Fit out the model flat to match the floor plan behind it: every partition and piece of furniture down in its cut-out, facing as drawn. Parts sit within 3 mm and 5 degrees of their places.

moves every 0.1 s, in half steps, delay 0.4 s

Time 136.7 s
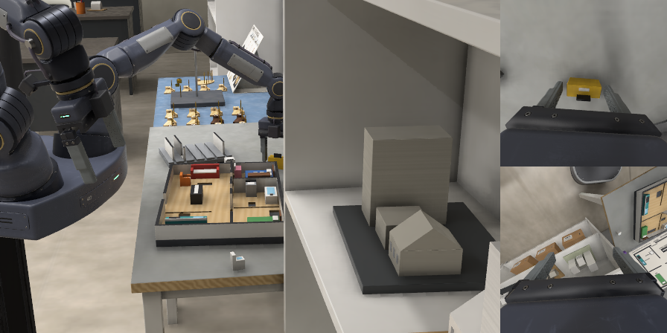C520 R439600531523596515524479595110e364517563 L521677753500600500592500461075e455576748

L498488498500500500490
L497476496500498500500
L492460487500492498500
L485446472500484498500
L476440451500472500500
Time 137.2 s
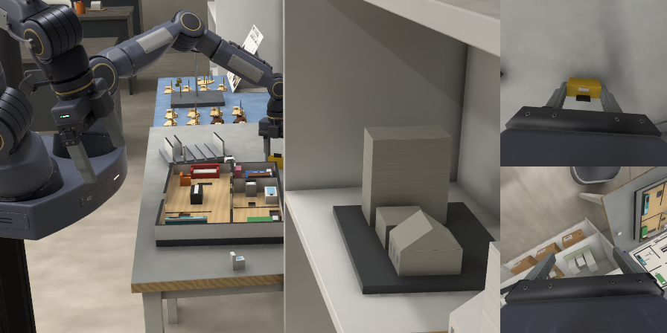C520 R439600531523596515524479595110e364517563 L521677753500600500592500461059e454576749

L468440430500460502500
L464446417500452502500
L466452408498448500500
L473464401498446500500
L483476397498444500500
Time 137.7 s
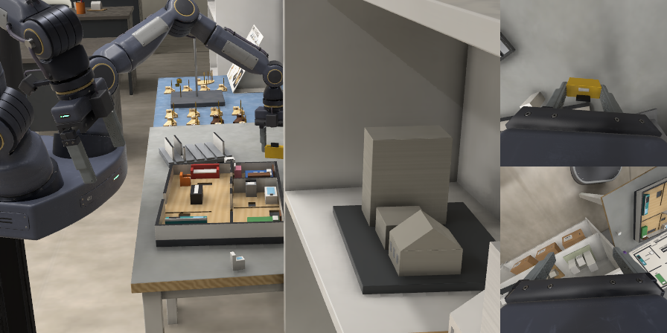C520 R439600531523596515524479595110e364517563 L516664744500600500598500480059e451562746

L492486392500442500500
L498490393500442502500e526484451
L500492391500442502500e530490450
L500494389498442500500
L502494388500440498500
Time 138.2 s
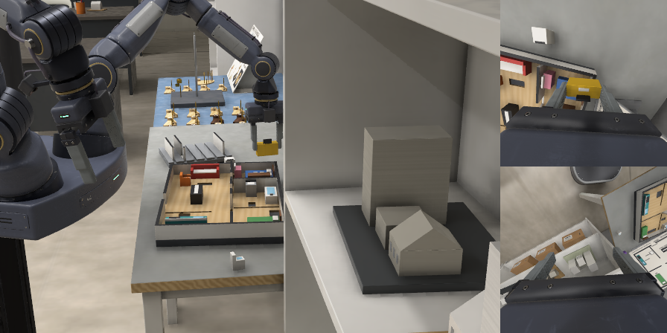C520 R439600531523596515524479595110e364517563 L511656717501600500596500529059e452548734

L502496388500440500500
L502494388500440500500
L502494390498440500500
L502494390498440500500
L502494392500442500500
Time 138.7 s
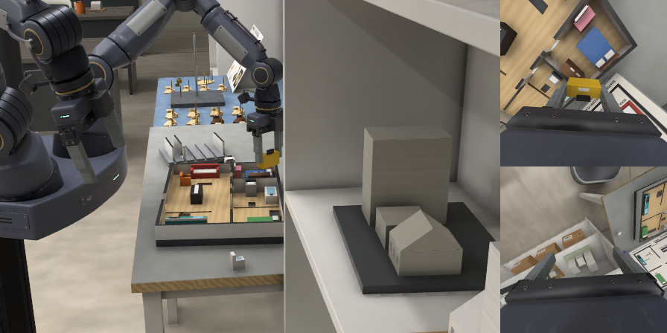C520 R439600531523596515524479595110e364517563 L512655688500600500568500573059e460546718

L501498394500444500500
L500502405500448500500e519512432
L500512429500460498500
L500520449498472498500
L500520474498486500500
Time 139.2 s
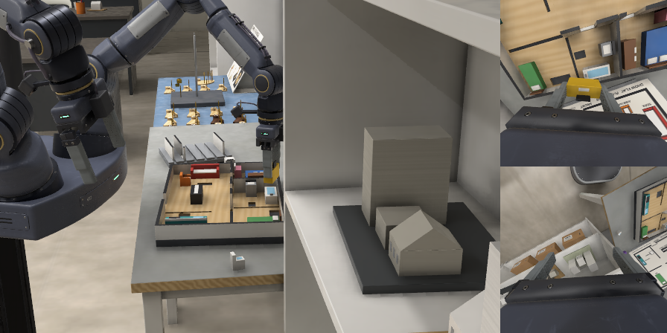C520 R439600531523596515524479595110e363517563 L513654659500600500521500598059e466546698

L499516492500494500500
L498508500
hold
hold
hold
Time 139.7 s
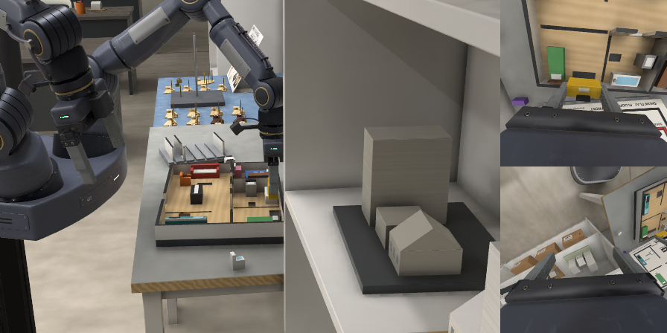C520 R439600531523596515524479595110e363517563 L513658648500600500499500600059e469549689

hold
L500500502
hold
L499500504
L498498502
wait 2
L498504502
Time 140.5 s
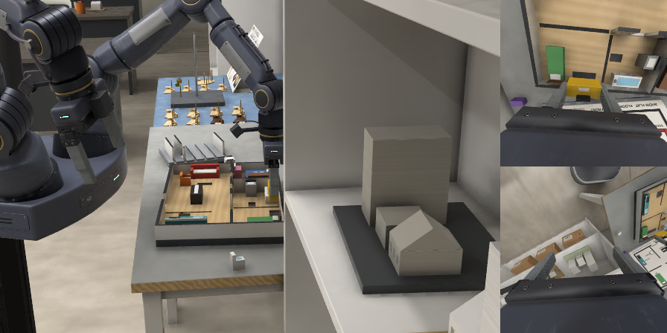C520 R439600531523596515524479595110e363517563 L513659648500600500499500600059e469549689

L500510502
L501528504
L501544504
L500544502
L500532502
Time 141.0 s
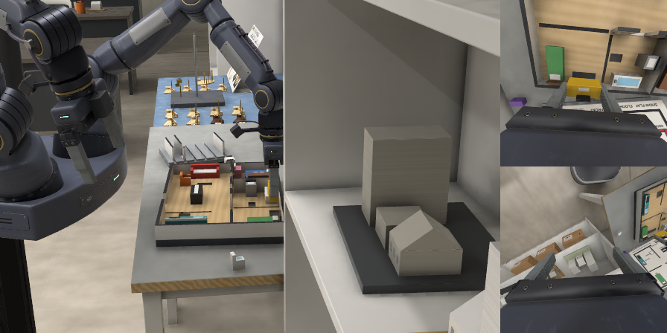C520 R439600531523596515524479595110e363517563 L513660648500600500499500600059e470550689

L498520500
L498514502
L498512500
L498512502
L498506500
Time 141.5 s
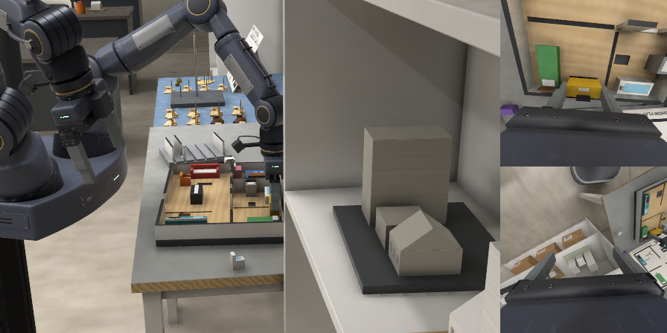C520 R439600531523596515524479595110e363517563 L514669648500600500499500600059e473555687

hold
hold
L496502503
L496504503500500502514
L496504503500500502511
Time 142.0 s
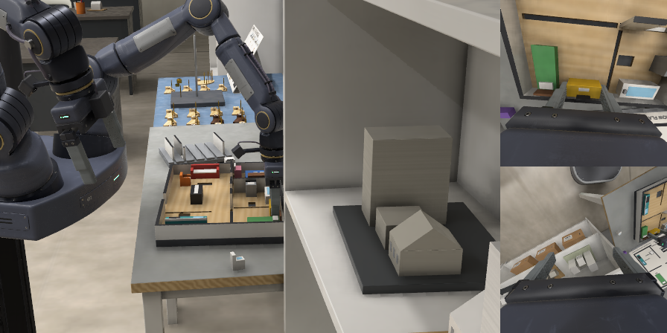C520 R439600531523596515524479595110e363517563 L514672648500600500499500600059e474557686

hold
L496500503500500500500
hold
L500500500
L500496500
L498486500
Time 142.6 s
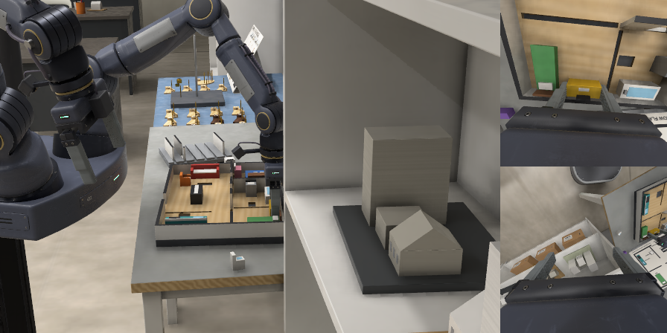C520 R439600531523596515524479595110e363517563 L514672648500600500498500600063e474557686

L498470502
L499450504
L495436509500502500500
L492438526500508500500
L484452551500514500460e476468551
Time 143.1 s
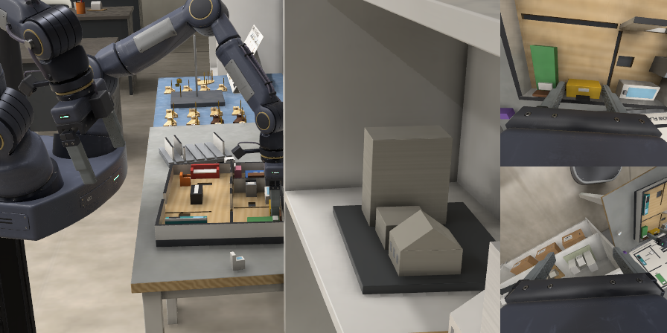C520 R439600531523596515524479595110e363517563 L513671648500600500498500600070e473556687

L477472581500520500460
L472488600500526500460
L468498611500528500500
L468500611500528502460
L466500615500530502468
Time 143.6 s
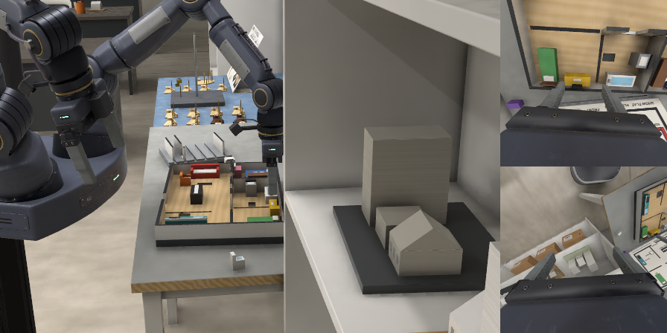C520 R439600531523596515524479595110e363517563 L511657655500600500505500600070e466546697

L466500615500530500500
L468500611500528500500
L468502615502530500500
L468502613500530500500
L466500613500530500500
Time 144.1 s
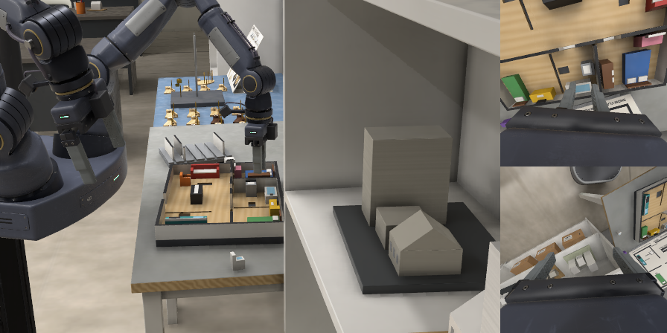C520 R439600531523596515524479595110e364517563 L504657681500600500529500596022e459542712

L466500615500530500500
L466502613502530500500e454502552
L468500611502530500500
L468500611500530500500
L468500615500530500500
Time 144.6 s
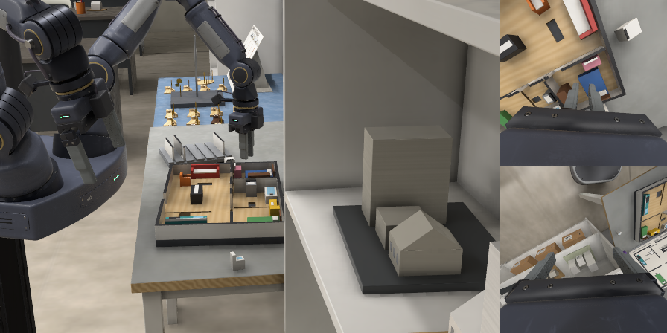C520 R439600531523596515524479595110e364517563 L495657714500600499555500583018e445539730

L466502613500530500500
L468500611500530500500
L468500611500530500500
L466500613502530500500
L466502611502530500500
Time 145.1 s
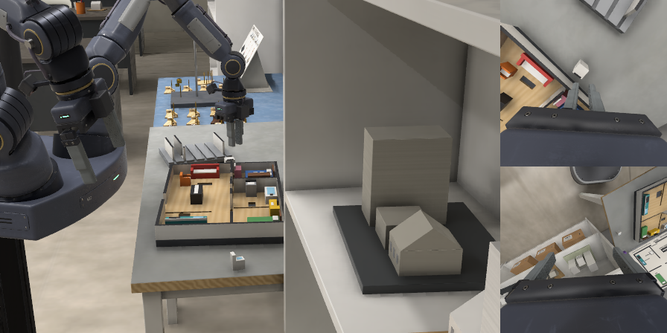C520 R439600531523596515524479595110e364517563 L487658743500600500575500566018e434541742

L467504609500528500500
L472506598500526498500
L475516579502522500500
L481522556502516500500e487534529
L491522530
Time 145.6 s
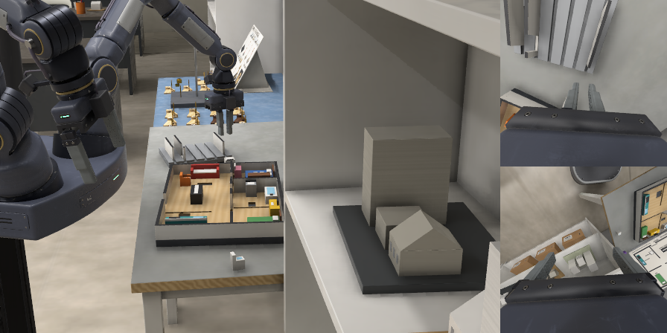C520 R439600531523596515524479595110e364517563 L480658770500600500589500546018e427545749

L496518511500502500500
hold
hold
hold
hold
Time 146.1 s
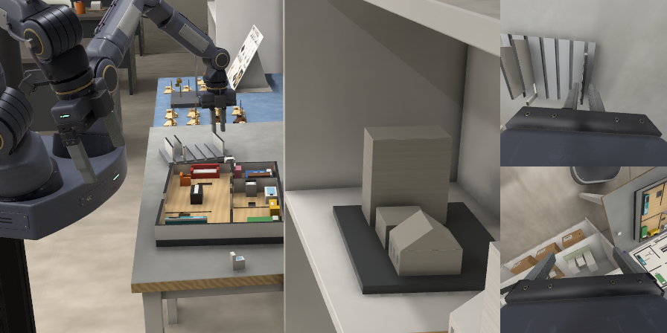C520 R439600531523596515524479595110e364517563 L474663788500600500595500530018e423555758

hold
hold
L497498496
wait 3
L500502498
L500506498
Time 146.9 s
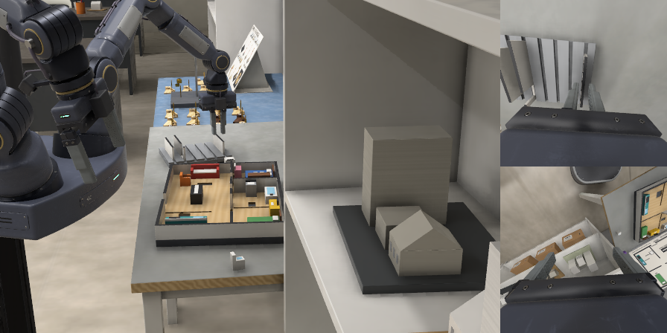C520 R439600531523596515524479595110e364517563 L474664788500600500595500530018e423555758

L498514498
L498524498500502500500
L498534498
L498538500
L498530500
L500518500502500500482
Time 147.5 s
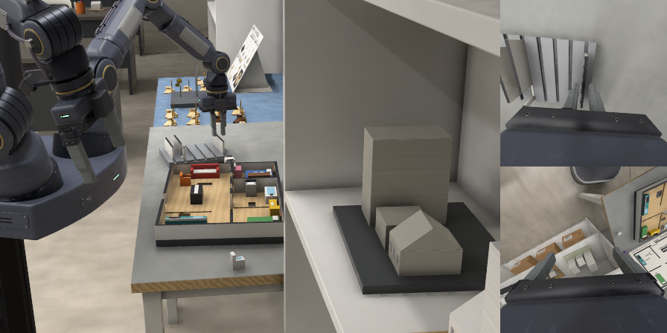C520 R439600531523596515524479595110e364517563 L474667787500600500595500530018e424557758

L498506498
L498500498
hold
hold
hold
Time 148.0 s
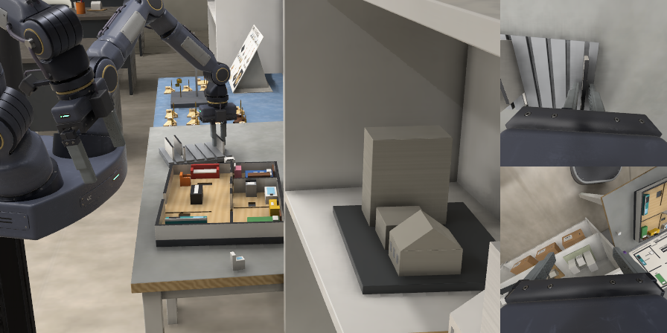C520 R439600531523596515524479595110e364517563 L474674788499600500596501529018e426561760

hold
L498488498
L498474498
L499454496
L500440490500504500500
L503438471500512500500
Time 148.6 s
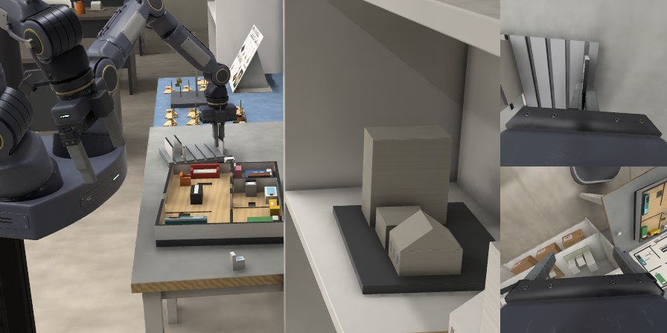C520 R439600531523596515524479595110e364517563 L474674788499600500596500529005e426560760

L510446448498522500500
L515464420498532500500
L520482401500540500500
L522490391500546500500
L524492387500548500500
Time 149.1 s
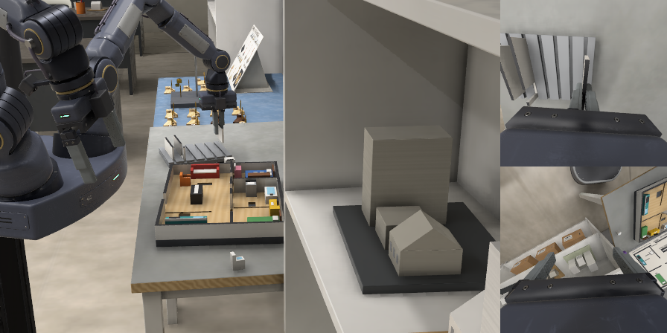C520 R439600531523596515524479595110e364517563 L475662784500600501597500524005e424553756

L523492385500548500500e517486481
L522494389500546500500
L522494387498546500500
L522494387498546500500
L522492389500546500500
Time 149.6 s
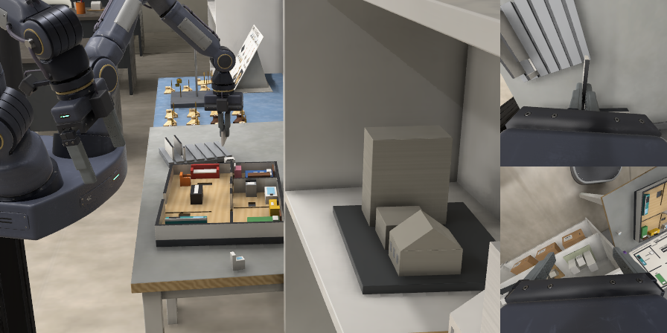C520 R439600531523596515524479595110e364517563 L482658755500600501598501482005e427544748

L522492389500546500500
L524492387500548498500
L522494389498546498500
L522494389498546500500
L522492389500548500500e553522475
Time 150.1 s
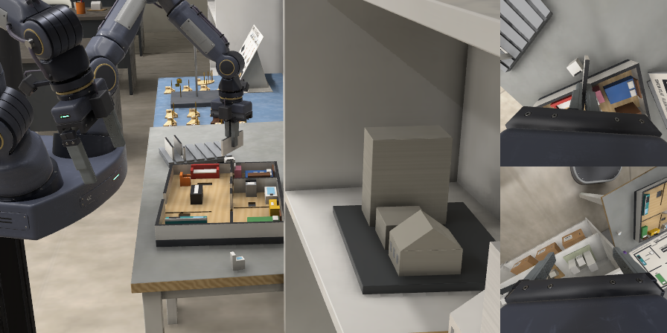C520 R439600531523596515524479595110e364517563 L487656728500600501585501447005e433542744

L522492389500546500500e554526473
L522492387500548498500
L522494391500546498500
L524494389498546500500
L523496393498544500500
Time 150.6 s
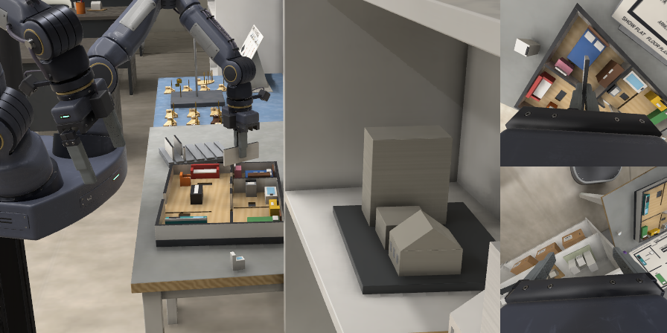C520 R439600531523596515524479595110e364517563 L494655696500600501551501414005e448547736

L520500399500542500500
L515510420500534498500
L509518446500522498500
L504520473500512500500
L501516492
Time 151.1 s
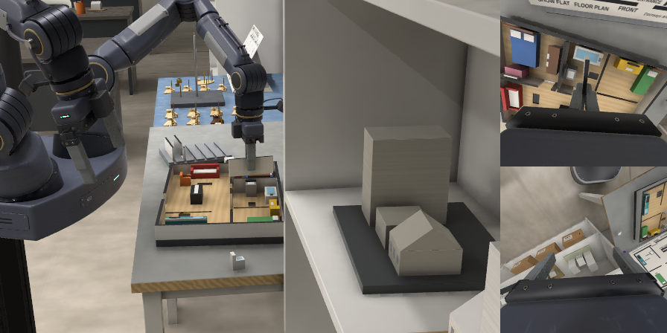C520 R439600531523596515524479595110e363517563 L501654668500600500512500401005e463554723

L500510500
hold
hold
hold
hold
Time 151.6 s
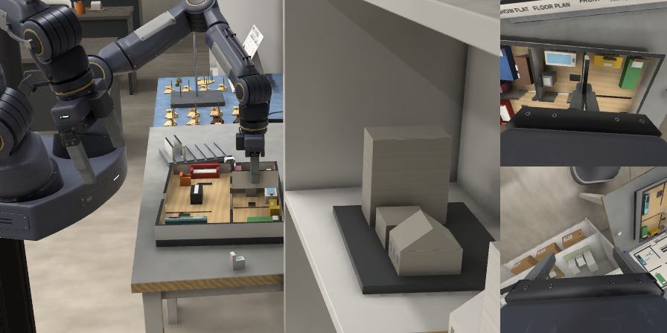C520 R439600531523596515524479595110e363517563 L502658660500600501501501400005e469559718

hold
L498498502
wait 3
L498504502
L498514502e507514505
L500534502
L500550502498500500500
L500548502
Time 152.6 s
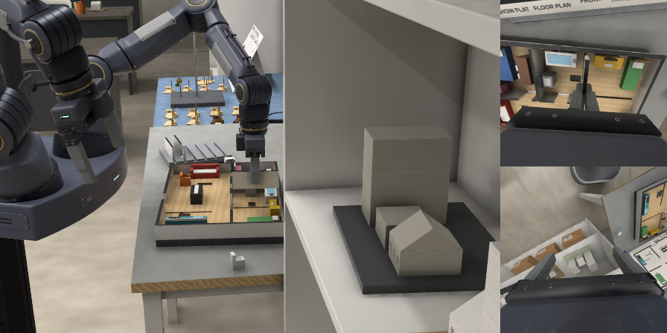C520 R439600531523596515524479595110e363517563 L502659661500600501501501400005e469559718

L498534502
L498522500
L498516500500500498500
L498514500
L498512500
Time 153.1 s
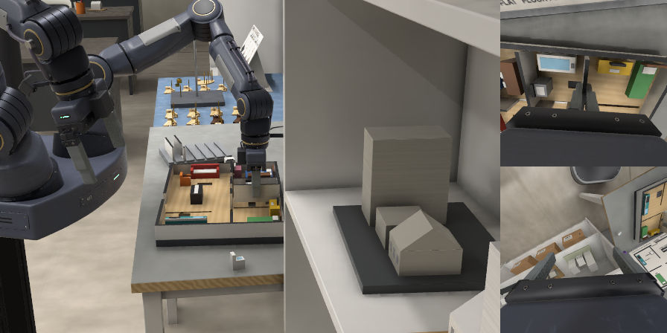C520 R439600531523596515524479595110e364517563 L503669661500600500501500400005e472566718

hold
hold
L498498502
hold
hold
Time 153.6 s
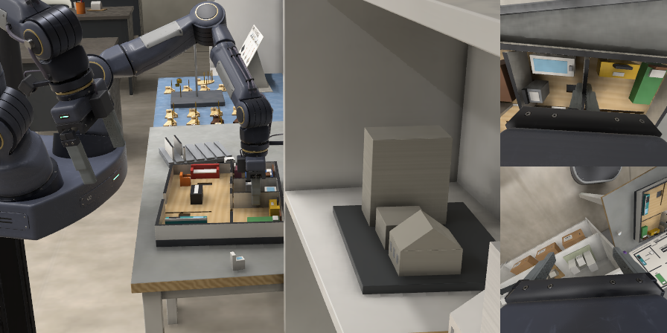C520 R439600531523596515524479595110e364517563 L503673661500600500501500400005e473568717

L498502502
L498504502500500500514
L498502502500500500511
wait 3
L498486500
L498470498
L498450498
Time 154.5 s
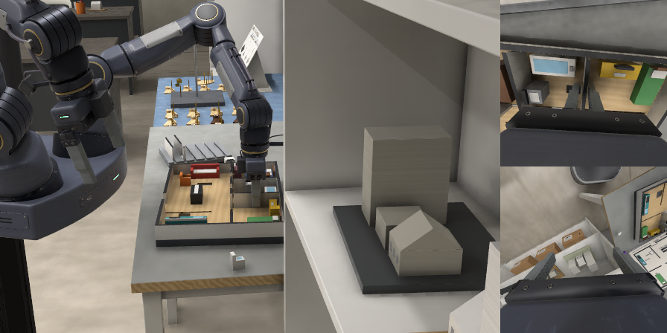C520 R439600531523596515524479595110e364517563 L503673661500600500502499400019e473568717

L497436494
L496438476502498498500e488470492
L492452453501494494520
L487476423501490492500
L486494405500488490500
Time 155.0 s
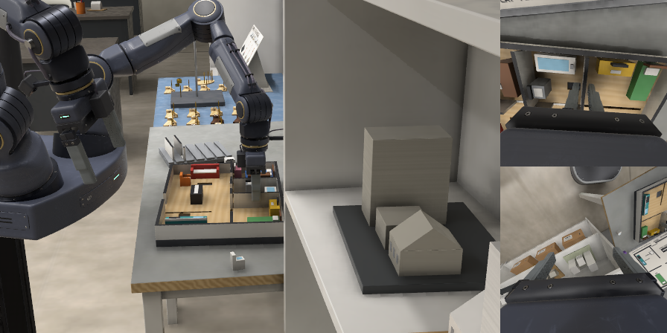C520 R439600531523596515524479595110e364517563 L502668661500600499502499400016e472564718

L484506391502488488500
L481510388502488486500e524512403
L481512386502488486500
L482510390502486488500
L482510391502486488500
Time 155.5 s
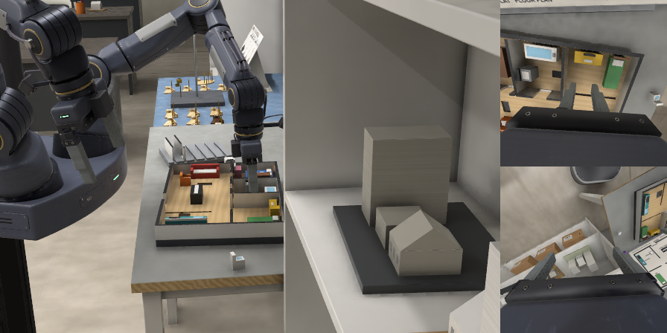C520 R439600531523596515524479595110e363517563 L500658643507600501509500400036e474559703

L482510390502488486500
L484512393502488486500e492530392
L483514399502488488500
L487522423501490492500
L491528445501494494500
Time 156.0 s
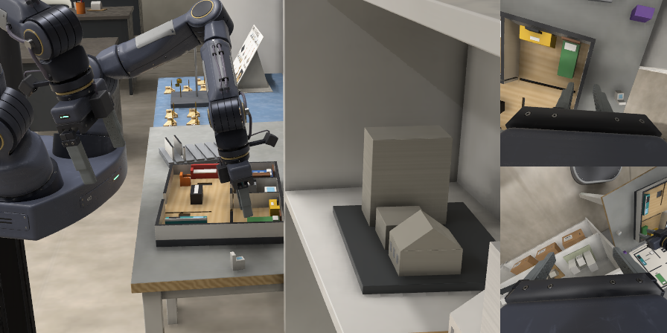C520 R439600531523596515524479595110e363517563 L496662614518598505521501402036e476563674

L496526474
L496518490500500498500
L498510500
L498502502
hold
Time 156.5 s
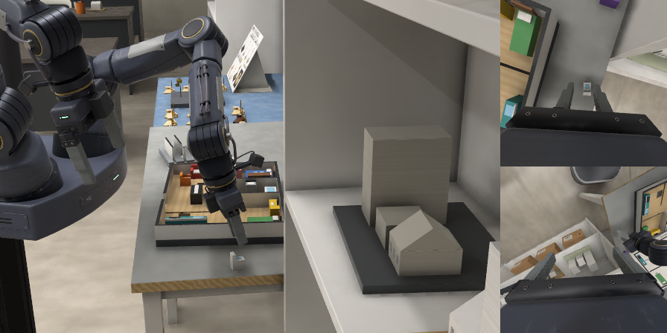C520 R439600531523596515524479595110e363517563 L493667592526596509529501404036e473572654

hold
L500500502
L500504502
L500514502498498498500
L500524502
L501532504
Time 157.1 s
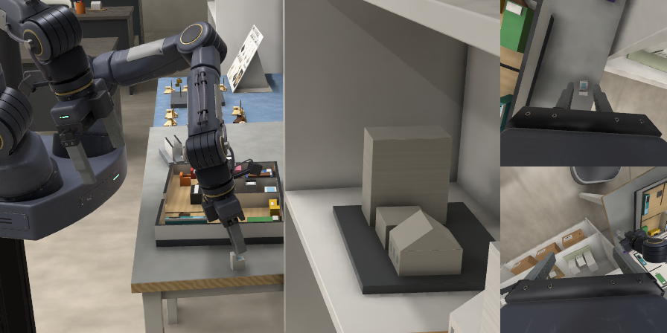C520 R439600531523596515524479595110e363517563 L493669592526596508529500404036e473572654

L500532502
L498526502
L498516502500500500464
L498506502
hold
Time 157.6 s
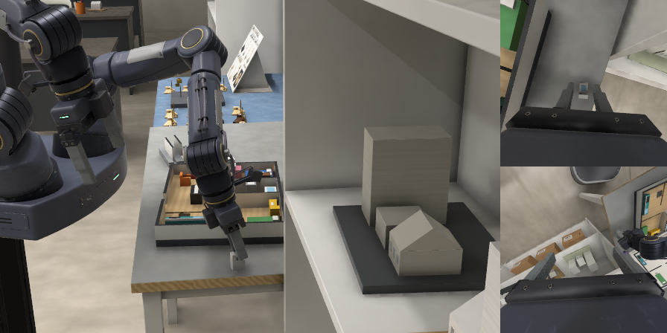C520 R439600531523596515524479595110e363517563 L493675592527596508530499405036e473576652

hold
hold
hold
hold
L498488502
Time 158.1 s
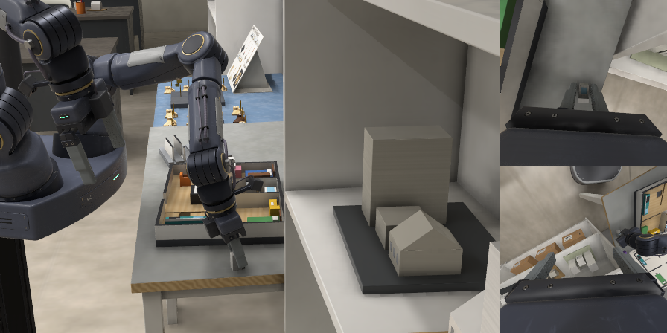C520 R439600531523596515524479595110e363517563 L493678592527596508530500405018e473577652

L498476502
L498452500e500478512
L501434504500498500500e499468518
L500424514500494500500e496456523
L500428526500488500500e497456531
L504442550500476500500
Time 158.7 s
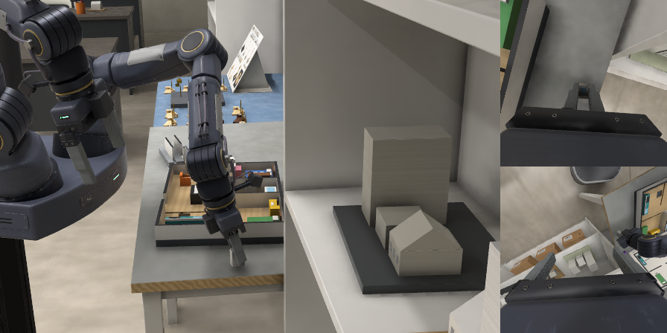C520 R439600531523596515524479595110e363517563 L493674592527596508530499404017e473575653

L507462578500464502500
L509478602500452502500
L509490612500448500500
L509494616500446500500
L510492620502444500500e500476573
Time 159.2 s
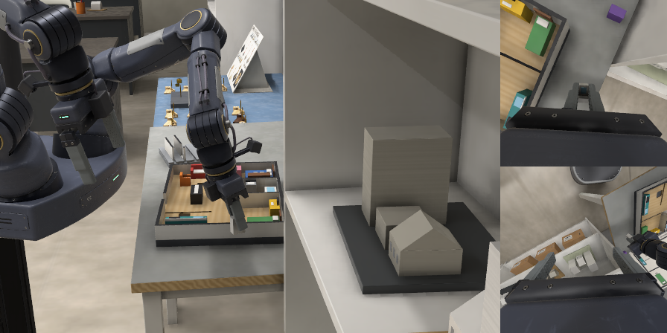C520 R439600531523596515524479595110e363517563 L494658602525596512545499411017e473563663

L509492618502442502500
L508492618500442502500
L507492616500444500500
L507494616500444500500
L509496612500446500500
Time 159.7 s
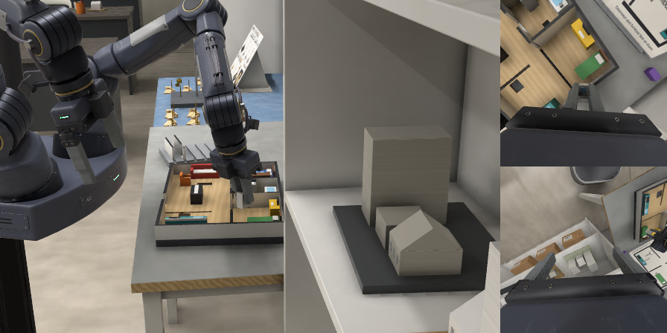C520 R439600531523596515524479595110e363517563 L497656631516596522582499443017e473555681

L509500602500450500500e488490563
L505510578500462502500
L503518556500474502500
L501520530500486500500
L500516512
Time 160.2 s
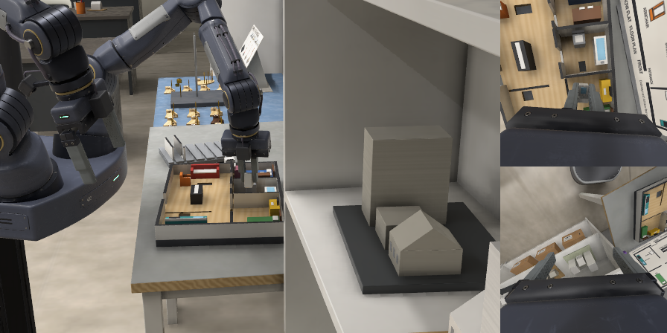C520 R439600531524596515524479595110e363517563 L499655660504596527599499489017e469549699

L498510502
hold
hold
hold
L498504500
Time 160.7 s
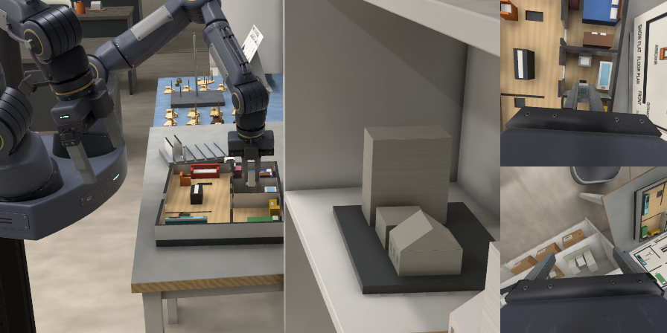C520 R439600531523596515524479595110e364517563 L500659668500596527600500502017e469551703

L498512500
L498532498502500500500
L498550498
L500550500
L500536502
L498522502
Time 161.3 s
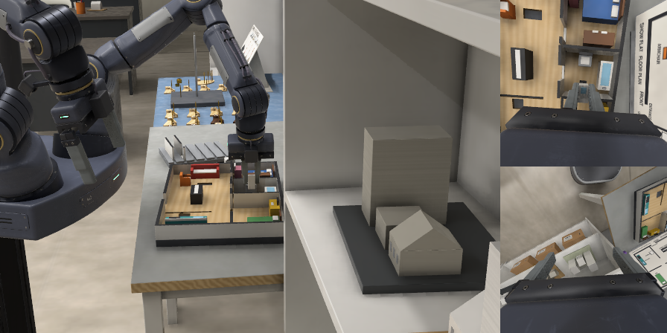C520 R439600531523596515524479595110e363517563 L500663668500596527600500502017e471553701

L498516500
L498514500
L500510500
L498506500
hold
